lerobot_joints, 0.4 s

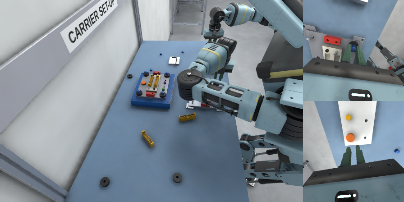R joints 114 59 -80 99 -92 96 97, 519 -348 74, 0 0 -100, 83 55 0, 15. L joints 112 0 -86 102 83 -95 35, 373 -83 42, 1 0 -100, -92 -40 -1, 15. Torso joints 382. Base. Camera 195 707 670, 46 -53 -71, -81 -58 -9
{"right_j1.pos": 113.8, "right_j2.pos": 59.0, "right_j3.pos": -80.2, "right_j4.pos": 99.3, "right_j5.pos": -91.5, "right_j6.pos": 95.7, "right_j7.pos": 96.6, "right_grip.pos": 14, "left_j1.pos": 111.9, "left_j2.pos": 0.3, "left_j3.pos": -86.0, "left_j4.pos": 101.9, "left_j5.pos": 83.4, "left_j6.pos": -95.3, "left_j7.pos": 34.8, "left_grip.pos": 13, "t1.pos": 382.5, "forward.pos": 0.0, "left.pos": 0.0, "turn_left.pos": 0.0}

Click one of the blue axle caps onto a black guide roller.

{"right_j1.pos": 113.8, "right_j2.pos": 59.0, "right_j3.pos": -80.2, "right_j4.pos": 99.2, "right_j5.pos": -91.5, "right_j6.pos": 95.7, "right_j7.pos": 96.6, "right_grip.pos": 33, "left_j1.pos": 112.2, "left_j2.pos": 0.3, "left_j3.pos": -86.0, "left_j4.pos": 101.9, "left_j5.pos": 83.3, "left_j6.pos": -95.6, "left_j7.pos": 34.8, "left_grip.pos": 42, "t1.pos": 382.7, "forward.pos": 0.0, "left.pos": 0.1, "turn_left.pos": 0.0}
